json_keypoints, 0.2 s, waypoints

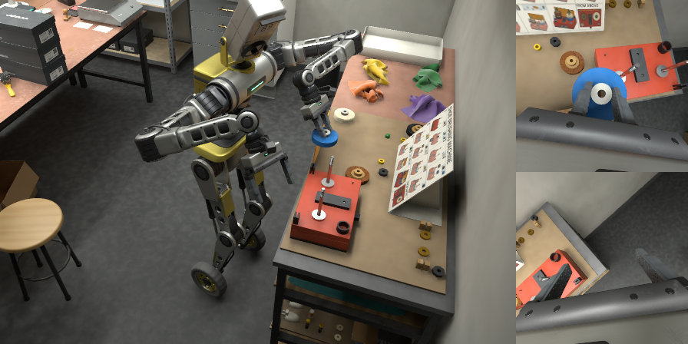R 441 -399 353, 55 -15 -82, -26 -97 0, 110. L 384 52 255, 57 -4 -82, -8 -100 0, 33. Base. Camera 876 -1186 1232, -39 63 -67, 83 56 3
{"right": {"points": [375.0, -381.0, 451.7, 458.0, -335.9, 353.2, 424.8, -461.6, 353.5]}, "left": {"points": [315.5, 57.5, 353.4, 381.8, 25.9, 254.9, 385.9, 78.9, 254.9]}, "base": [0.0, 0.0, 0.000]}

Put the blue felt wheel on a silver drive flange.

{"right": {"points": [374.9, -381.4, 451.4, 457.9, -336.1, 353.0, 424.7, -461.8, 353.0]}, "left": {"points": [310.6, 24.9, 366.8, 374.4, -10.0, 268.9, 382.9, 32.3, 268.8]}}
